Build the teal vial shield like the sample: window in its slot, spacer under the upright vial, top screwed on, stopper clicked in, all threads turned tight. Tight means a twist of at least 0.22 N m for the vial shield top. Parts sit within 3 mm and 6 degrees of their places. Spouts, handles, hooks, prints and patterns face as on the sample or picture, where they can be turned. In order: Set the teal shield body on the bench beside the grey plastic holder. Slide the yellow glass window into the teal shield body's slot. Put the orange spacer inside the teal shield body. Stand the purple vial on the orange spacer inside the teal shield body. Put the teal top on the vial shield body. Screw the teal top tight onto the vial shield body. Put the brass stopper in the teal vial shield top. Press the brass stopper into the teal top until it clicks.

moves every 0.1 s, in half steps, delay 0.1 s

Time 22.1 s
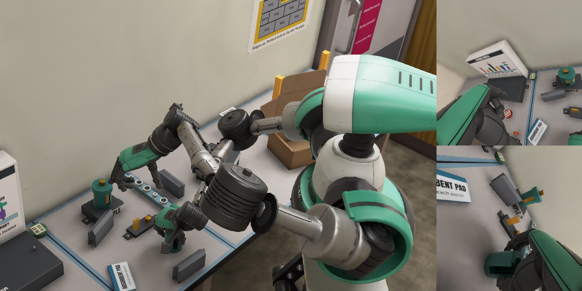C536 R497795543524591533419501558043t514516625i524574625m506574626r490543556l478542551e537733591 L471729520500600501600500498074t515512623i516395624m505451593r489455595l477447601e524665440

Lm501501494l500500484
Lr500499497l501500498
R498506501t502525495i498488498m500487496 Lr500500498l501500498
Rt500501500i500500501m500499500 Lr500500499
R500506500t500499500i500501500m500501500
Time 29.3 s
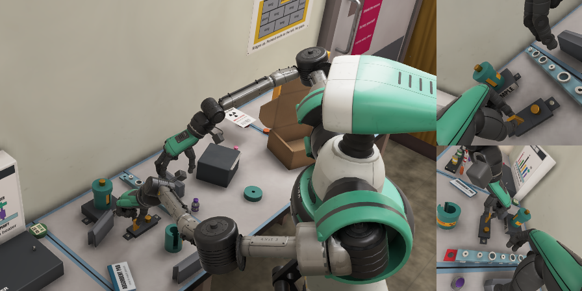C536 R496775591501600502407501464070t515504624i524589625m507590626r490540566l478539559e590698631 L467793554500600500576500435000t515463624i516446626m506456573r490460565l478461559e523721465

Lt503479492m500500497r500500497
L502492499m500500497r500500497l501499498
L501480502m500500497l501500498e502508493
L501470502m500500497r500500497l500500498
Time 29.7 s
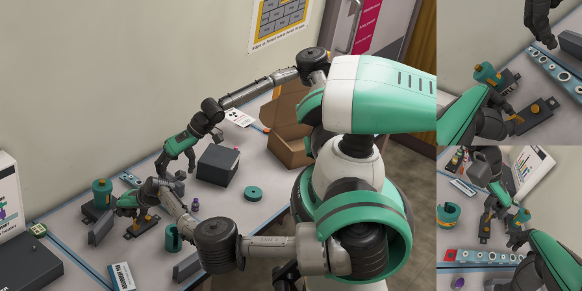C536 R496775591501600502407501464070t515504624i524589625m507590626r490540566l478539559e590698631 L467792554499600500576500435000t516462624i520446626m506456570r490460562l479460556e523721465

L500466500m500500497r500500497l500500498
L505458496500504500500
L511446491500508500500t504481492m500500497r500499497l500499498
L526438484500516500500
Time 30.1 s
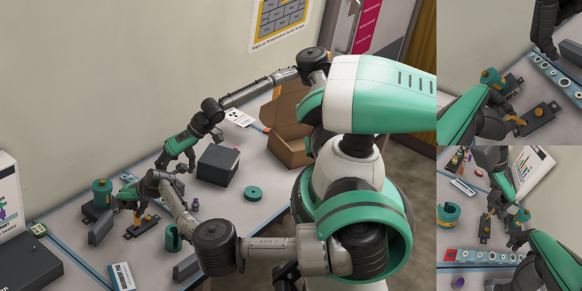C536 R496775592501600501407501464070t515504624i524589625m507590626r490540566l478539559e590698631 L469783554499600500574500433000t513461624i520447626m506456566r491459558l479460553e521719461

L541438474500524500500t506481493m500500497l500499498
L553452466500532500500i500520491m500499498r499499499
L563476463500536500500
L566492460499540498500t507481492r499499499l500499499
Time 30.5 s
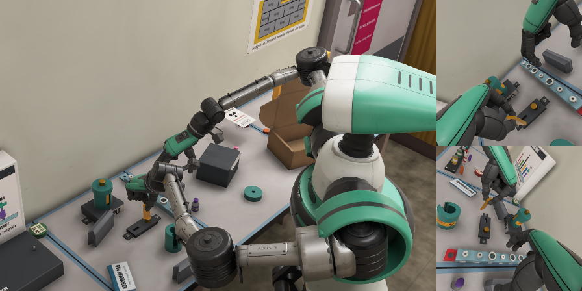C536 R496775591501600501407501464070t515504624i524589625m507590626r490540566l478539559e590698631 L478774548498600500560501420000t513461624i518446626m506455563r490458557l478459551e519716448

L567500462500540497500e501496442
L563500463500540497500
L560498465499536498500
L551496470499530498500
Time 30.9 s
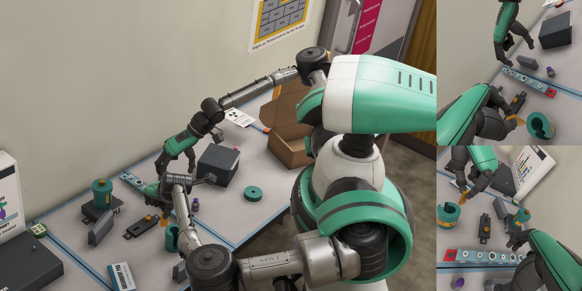C536 R496775591501600501407501464070t515504624i524589625m507590626r490540566l478539559e590698631 L489773542499600500539501408000t515461624i517446626m506455563r490458556l478458551e519715439

L539496478499524498500
L522498486500514497500
L509498495502506499500
L503500500
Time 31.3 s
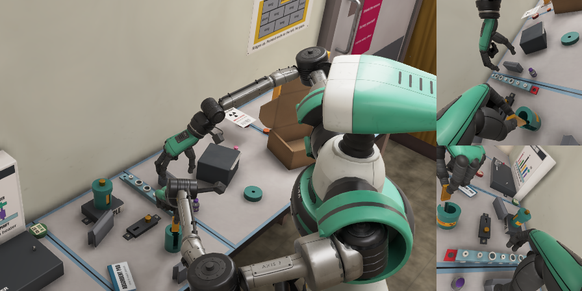C536 R496775591501600502407501464070t515504624i524589625m507590626r490540566l478539559e590698631 L496773538500600500526500403000t515461624i517446626m506455563r490458556l478458551e520715433

hold
hold
L502502499500496500500
L500502497503494500500
L500504497506492500500
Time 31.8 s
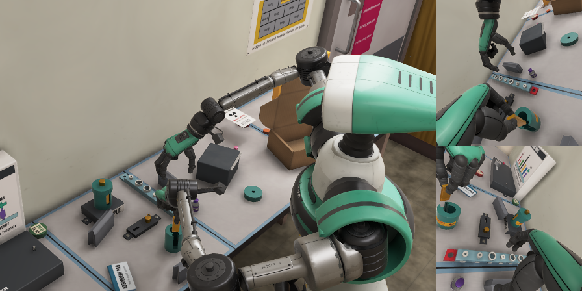C536 R496775591501600502407501464070t515504624i524589625m507590626r490540566l478539559e590698631 L497773538499600501527501404000t515461624i517446626m506455563r490458556l478458551e521716432

L500504497508490501500
L502506499508490501500t507481492i503520491r500499500
L502506499506490500500
L500504497506490500500
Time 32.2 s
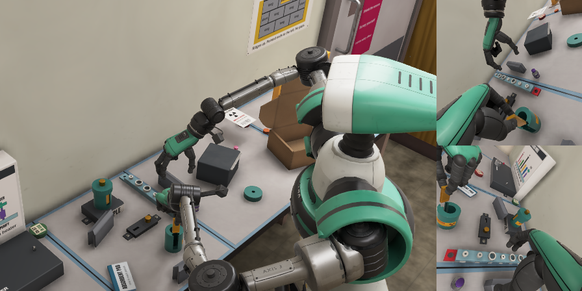C536 R496775591501600502407501464070t515504624i524589625m507590626r490540566l478539559e590698631 L497774538499600506533506406000t516461624i516446626m506455563r490457556l478458551e522718429

L500504497506492500500
L502502499504494502500t502481492
hold
hold
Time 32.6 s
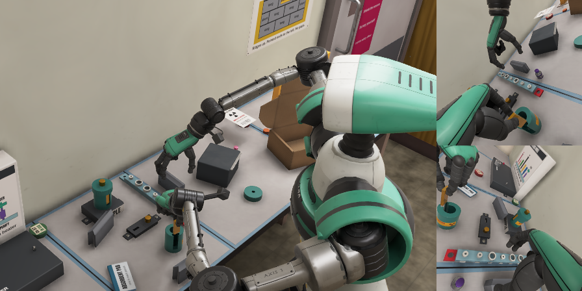C536 R496775591501600502407501464070t515504624i524589625m507590626r490540566l478539559e590698631 L497775537497600509538509408000t519461624i516446626m506455563r490457556l478458551e523720428

hold
L500500500500506500500
L498500501500512500500
L497500500498516501500t501481493
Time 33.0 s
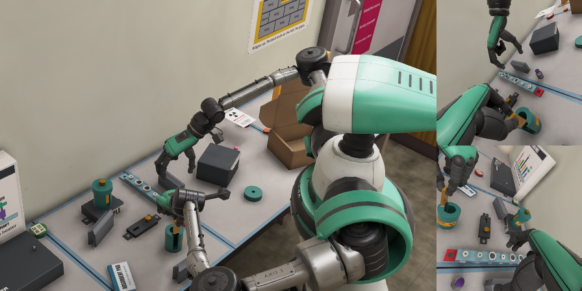C536 R496775591501600502407501464070t515504624i524589625m507590626r490540566l478539559e590698631 L496775537497600509535509407000t518461624i516446626m506455563r490457556l478458551e522719428

L499498498498518501500e494484502
L500498500500518500500
L498498501500518500500
L500500500500518500500
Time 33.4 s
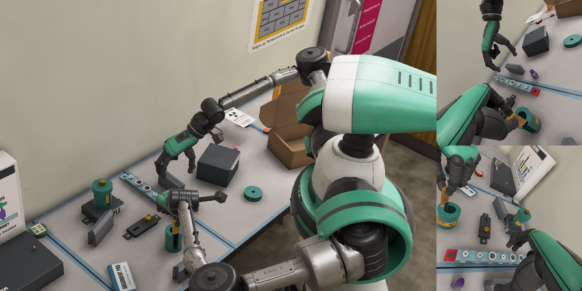C536 R496775591501600502407501464070t515504624i524589625m507590626r490540566l478539559e590698631 L496775537498600509524509403000t518461624i516446626m506455563r490457556l478458551e522717429

L499500498500518500500t500481492
L499500498500518500500
L500500500500518500500
L498498501500518503500
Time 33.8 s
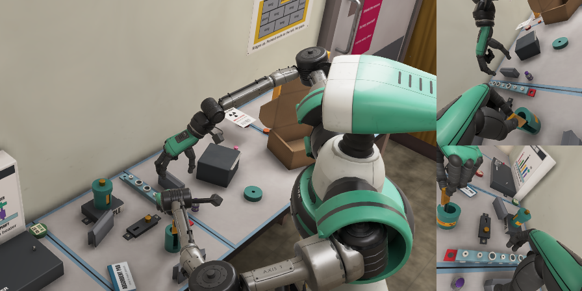C536 R496775591501600502407501464070t515504624i524589625m507590626r490540566l478539559e590698631 L496775537499600509513509401000t517461624i516446626m506455563r490457556l478458551e521717430

L498498501500518503500
L498498501500516500500
L500498500500514500500
hold
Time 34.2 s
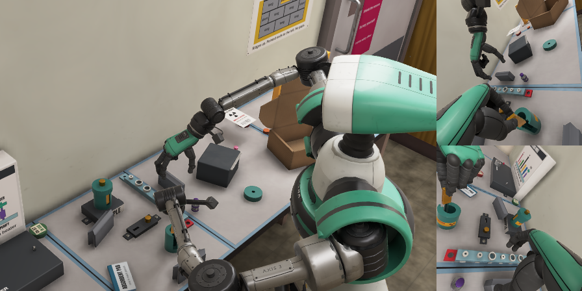C536 R496775591501600502407501464070t515504624i524589625m507590626r490540566l478539559e590698631 L496775538499600509499509400000t516461624i516446626m506455563r490457556l478458551e521718431

hold
hold
L502500499500496500500
L502500499499492498500e497490497
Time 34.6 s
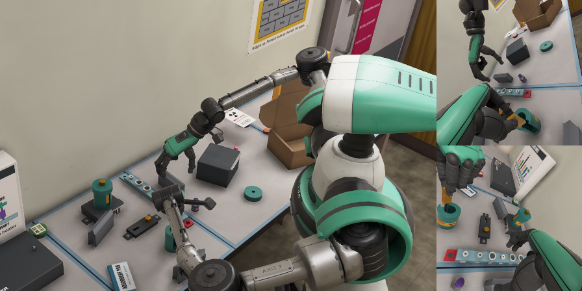C536 R496775591501600502407501464070t515504624i524589625m507590626r490540566l478539559e590698631 L496775538499600509497509400000t516461624i516446626m506455563r490457556l478458551e521718432

L502500499499488498500
L500500500500486497500
L503502500500484497500
L503500500499486498500
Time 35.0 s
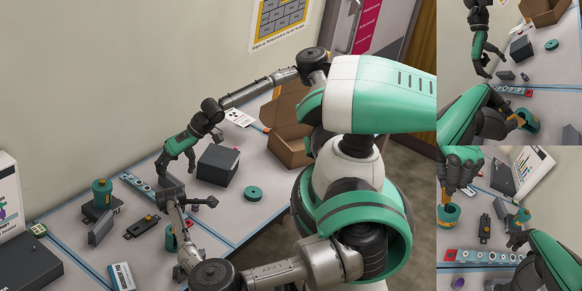C536 R496775591501600501407501464070t515504624i524589625m507590626r490540566l478539559e590698631 L496775537500600508506508401000t516461624i516446626m506455563r490457556l478458551e521717431

L503500500500488500500
L502500499500490500500
L502500499500492500500
Lt501482493i504521491
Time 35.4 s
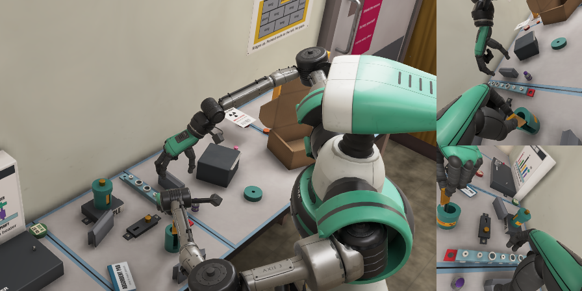C536 R496775591501600502407501464070t515504624i524589625m507590626r490540566l478539559e590698631 L496776537500600508514508401000t516461624i516446626m506455563r490457556l478458551e521716430

hold
hold
L500504500499500498500
L498508501499498498500
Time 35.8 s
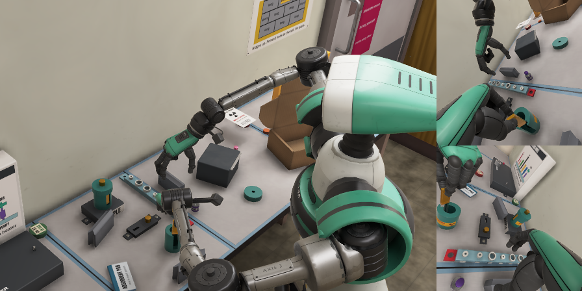C536 R496775591501600502407501464070t515504624i524589625m507590626r490540566l478539559e590698631 L496776537500600508515508401000t516461624i516446626m506455563r490457556l478458551e521716430

L500510500499498498500
L500508500
hold
L500506500
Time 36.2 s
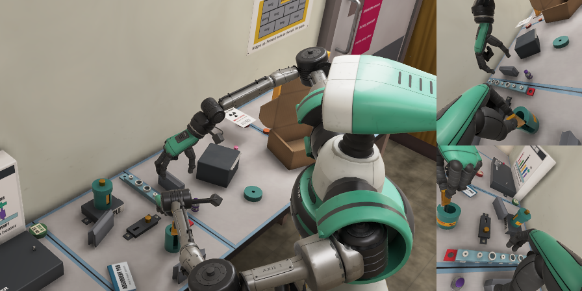C536 R496775591501600502407501464070t515504624i524589625m507590626r490540566l478539559e590698631 L496777538500600507516507402000t516461624i516446626m506455563r490457556l478458551e521717430

hold
hold
hold
L500496497
L500490497
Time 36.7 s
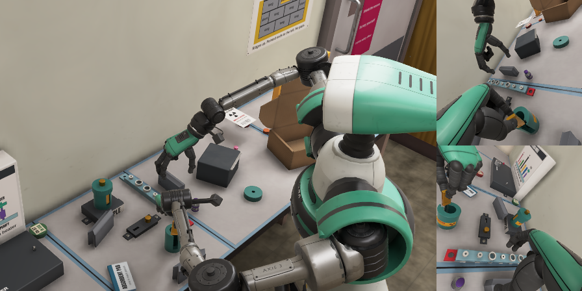C536 R496775591501600502407501464070t515504624i524589625m507590626r490540566l478539559e590698631 L496777538500600507516507402000t516461624i516446626m506455563r490457556l478458551e521717431

L500490500
hold
hold
hold
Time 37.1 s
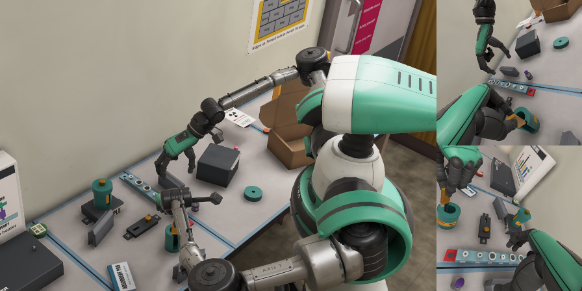C536 R496775591501600502407501464070t515504624i524589625m507590626r490540566l478539559e590698631 L496776537500600507516507402000t516461624i516446626m506455563r490457556l478458551e521716430

L500500500500496500500
L500500500502494499500
L503502500502494499500
L503504500502494499500
L502508499
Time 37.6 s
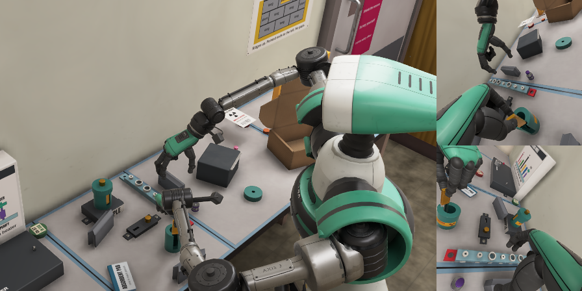C536 R496775591501600502407501464070t515504624i524589625m507590626r490540566l478539559e590698631 L496776538501600508520508402000t516461624i516446626m506455563r490457556l478458551e521717430

L500510500e500498500
hold
hold
L500500500
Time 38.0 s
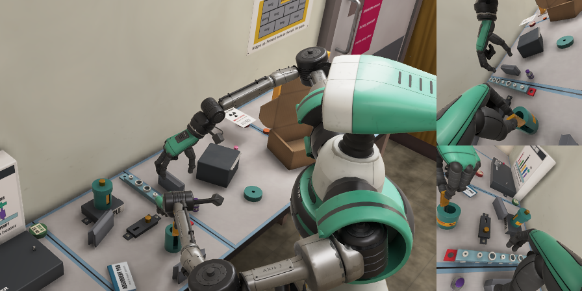C536 R496775591501600502407501464070t515504624i524589625m507590626r490540566l478539559e590698631 L496777538501600508521508403000t516461624i516446626m506455563r490457556l478458551e521716430

hold
hold
L500512500
L500526500
L502538499
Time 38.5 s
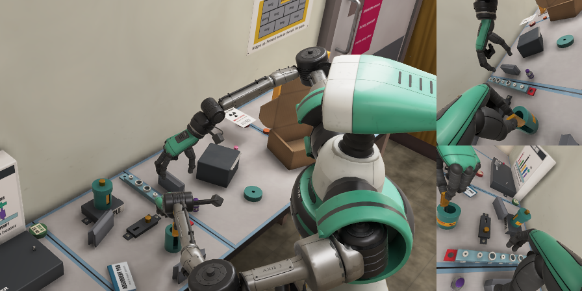C536 R496775591501600502407501464070t515504624i524589625m507590626r490540566l478539559e590698631 L496779538501600508521508403000t516461624i516446626m506455563r490457556l478458551e521717430

L502538499
L500532500
L501524502t500486495i503517493
L500514500t500495498i501506498
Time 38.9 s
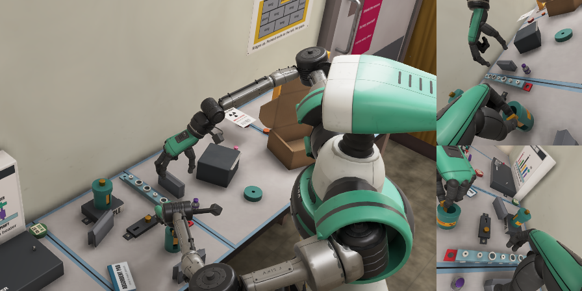C536 R496775591501600502407501464070t515504624i524589625m507590626r490540566l478539559e590698631 L496786538501600508521508402000t516461624i516446626m506455563r490457556l478458551e522721431

Lt500501500i500499500
Lt500501500i500498500
L500500500t500501500i500498500
Lt500502500i500498500
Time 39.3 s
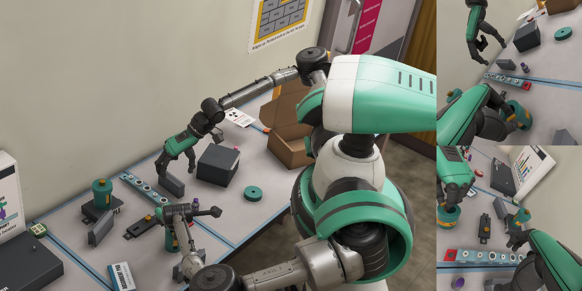C536 R496775591501600502407501464070t515504624i524589625m507590626r490540566l478539559e590698631 L496788538501600508521508402000t516464624i516444626m506455563r490457556l478458551e522722432

Lt500505500i499494500m500501502r500501501l500501501
Lt499507500m500499504r500501502
Lt499505500m500500505r500502506l501502505
Lt500501500m500500503r500501504l501501504
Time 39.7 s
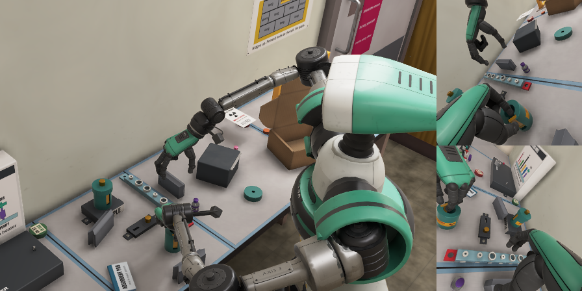C536 R496775591501600502407501464070t515504624i524589625m507590626r490540566l478539559e590698631 L496788538501600508521508402008t515470624i515438626m506455567r490459558l478459552e522722431

Lt500499500m500503505r500503504l501501506
Li500500499m500502505r500502503l500501504
Lm500500505r500501503l500501504
Lm500500502l500500502
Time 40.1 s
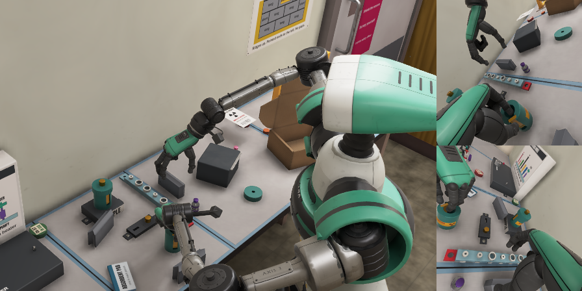C536 R496775591501600502407501464070t515504624i524589625m507590626r490540566l478539559e590698631 L496788538501600508521508402006t515469624i515438625m506457572r490461563l478461558e522722432

Lm500499502r500499502
hold
L500492500
L500482500
L500468500r500500501
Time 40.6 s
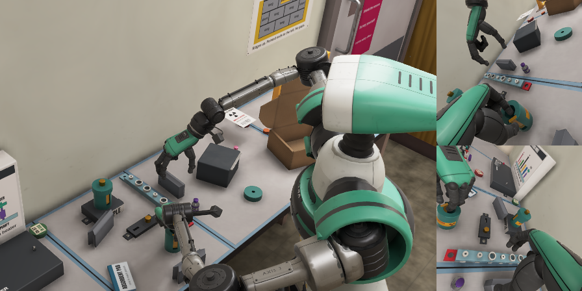C536 R496775591501600502407501464070t515504624i524589625m507590626r490540566l478539559e590698631 L497787538501600508521508402007t515469624i515438625m506456574r490460565l478461560e522721431

L500460500
L500458500
L500466500e493476495
L502476499e495482497
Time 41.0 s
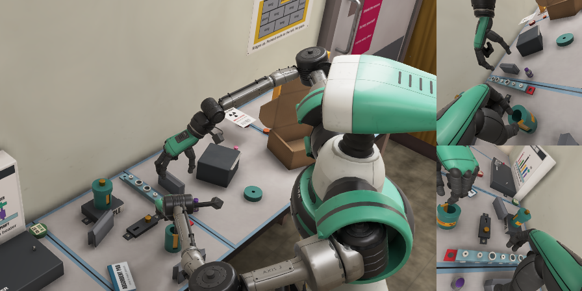C536 R496775591501600502407501464070t515504624i524589625m507590626r490540566l478539559e590698631 L496779538501600508521508403007t515469624i515438625m506456574r490460566l478461560e521717430

hold
hold
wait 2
Lt500504501i500493502m500500504
Lt499517502i501481503m499496522
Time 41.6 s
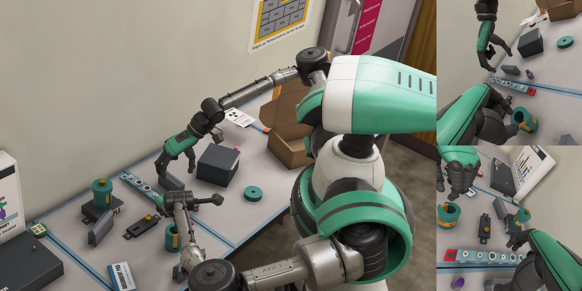C536 R496775591501600502407501464070t515504624i524589625m507590626r490540566l478539559e590698631 L497777538501600508521508402007t515469624i515438625m506456574r490460566l478461560e521716430

Lt500532501i503469501m498474543
Lt500537498i507466498m498452545
Lt501528496i506475496m501443528
Li505487497m502464508
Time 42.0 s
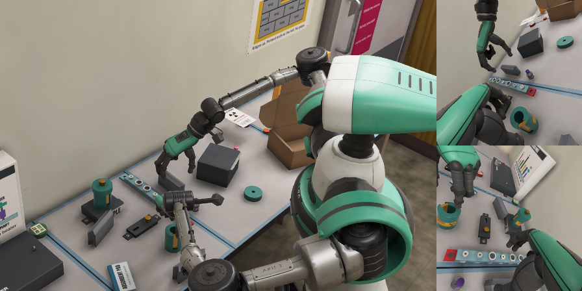C536 R496775591501600502407501464070t515504624i524589625m507590626r490540566l478539559e590698631 L497777538501600508521508402075t515503625i520402626m504424622r490460566l478461560e521716430

Lm502480500
hold
hold
hold
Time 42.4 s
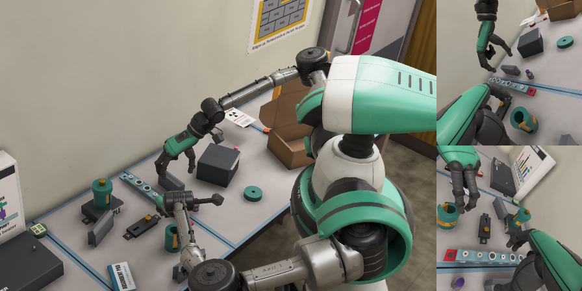C536 R496775591501600502407501464070t515504624i524589625m507590626r490540566l478539559e590698631 L497777538501600508521508402096t515512623i523397625m506395625r490460566l478461560e521716430

R505494506500506500500t500505500i500495500m500496500 L497500500500498494500t500489502i501503500m500505500
R512486514500514500500t500510500i500490500m500490500 L495500497502494490500i501508500m500511500
R518478524500522500500t500507500i500493500m500492500 L492500496503490482500t500492502i500499500m500501500
R524472532500528500500t500512500i500495500m500495499r500500499 L491500495505488478500t500489501i500501500m500502500r500499498l501500498
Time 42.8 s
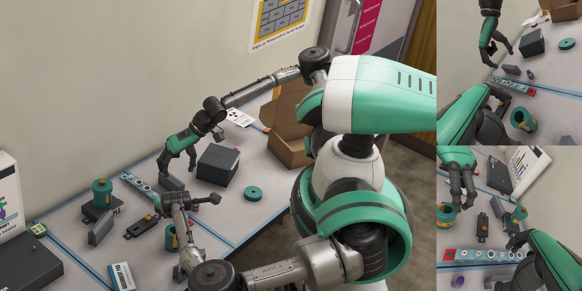C536 R497773593501600502405501470058t515511624i524582625m506583626r490540566l478539559e592697631 L496777537505599509524508403085t515503624i524404627m506401625r490460566l478461560e521717430

R527470535500530500500t500501500m500498500r500501500 L491500495505486475500t500498500i500499499m500504500r500499500l501500500
R528470534501532502500t500503500i500496500m500496500 L491502492505484472500i500502499m500505500
R527470535503532500500t501513498i499491499m500491499r500500499l501500499 L489500493508484469500i500502498m500505500r500500501
R527470535502532499500t500501500i500498500m500498500r500500501l501500500 L488502492508482469500t500495500i500494499m500502500
